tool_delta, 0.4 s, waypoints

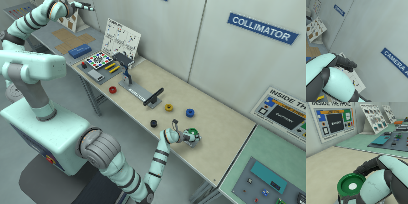R 235 883 486, 40 62 67, 87 -1 -50, 49, tips 13 11 105, 18 73 108, 3 73 106. L -318 361 916, 88 27 39, 44 -16 -88, 81, tips 13 10 103, 18 -89 104, 3 -89 105. Base. Camera 955, 0 78 63, 100 0 0

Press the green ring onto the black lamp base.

R489499507506500495485t501525494i500491500m501483497 L500500499500500500500 B500500500
